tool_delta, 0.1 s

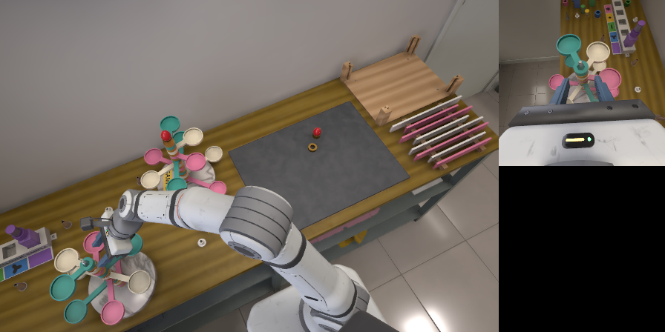R -437 892 242, -64 71 -30, -43 -1 90, 48. Base. Camera 1193, -4 87 48, 100 5 0

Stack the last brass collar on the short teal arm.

R462508461497500503500
